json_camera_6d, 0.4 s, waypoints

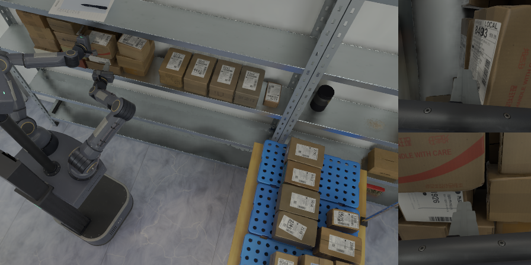R -532 -396 1844, 9 -83 54, 99 10 -2, 0. L -581 -525 1739, 25 -70 67, -8 67 74, 0. Base. Camera 2583, 2 -48 -87
{"right": {"position": [-0.532, -0.396, 1.844], "rotation": [0.033, -0.544, -0.838, 0.995, 0.097, -0.024], "gripper": 0.000}, "left": {"position": [-0.581, -0.525, 1.739], "rotation": [0.964, 0.241, -0.112, -0.082, 0.671, 0.737], "gripper": 0.000}, "base": [0.000, 0.000, 0.000]}

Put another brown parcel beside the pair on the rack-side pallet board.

{"right": {"position": [-0.494, -0.381, 1.815], "rotation": [0.047, -0.577, -0.815, 0.996, 0.092, -0.008], "gripper": 0.000}, "left": {"position": [-0.612, -0.498, 1.720], "rotation": [0.887, 0.433, 0.163, -0.423, 0.617, 0.664], "gripper": 0.000}, "base": [0.000, 0.000, 0.000]}
